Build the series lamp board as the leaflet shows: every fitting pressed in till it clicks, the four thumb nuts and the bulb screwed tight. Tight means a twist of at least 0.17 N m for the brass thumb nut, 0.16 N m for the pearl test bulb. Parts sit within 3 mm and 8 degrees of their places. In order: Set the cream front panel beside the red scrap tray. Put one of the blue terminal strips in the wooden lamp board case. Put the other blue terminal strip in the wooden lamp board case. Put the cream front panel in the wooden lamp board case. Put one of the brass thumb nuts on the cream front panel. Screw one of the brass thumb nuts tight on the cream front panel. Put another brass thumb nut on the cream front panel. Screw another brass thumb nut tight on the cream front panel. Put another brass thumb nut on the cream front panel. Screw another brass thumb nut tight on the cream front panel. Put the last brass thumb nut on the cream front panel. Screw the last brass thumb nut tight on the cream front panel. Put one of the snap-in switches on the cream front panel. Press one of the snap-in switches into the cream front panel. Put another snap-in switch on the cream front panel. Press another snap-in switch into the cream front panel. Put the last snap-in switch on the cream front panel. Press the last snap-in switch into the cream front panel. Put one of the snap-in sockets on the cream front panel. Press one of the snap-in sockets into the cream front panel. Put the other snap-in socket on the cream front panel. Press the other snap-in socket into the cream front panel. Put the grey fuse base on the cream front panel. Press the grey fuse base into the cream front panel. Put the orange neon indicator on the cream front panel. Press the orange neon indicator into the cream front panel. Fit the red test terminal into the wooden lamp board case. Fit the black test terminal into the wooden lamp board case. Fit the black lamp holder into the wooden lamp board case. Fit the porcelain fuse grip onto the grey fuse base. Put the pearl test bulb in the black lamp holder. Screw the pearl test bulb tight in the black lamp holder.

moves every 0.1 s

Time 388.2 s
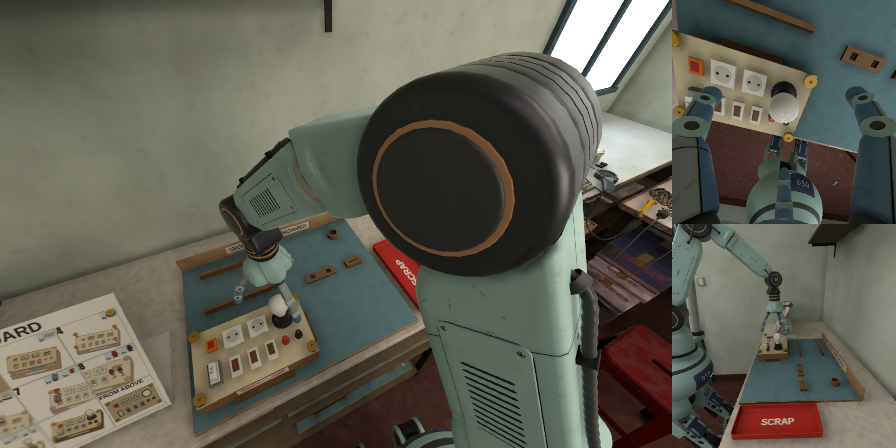C544 R466631330499600501597500524142t500418646i571541646m429541647e520520283

R510464491500463499500
R508476492500467499500
R505488495499477499500
R503495498499488499500
hold
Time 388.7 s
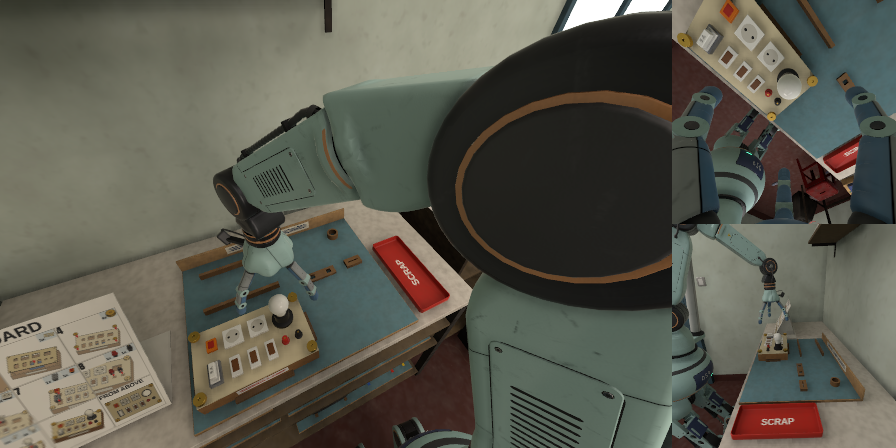C544 R469620327500600500574500568142t500418646i571541646m429541647e527516277

hold
hold
hold
hold
hold
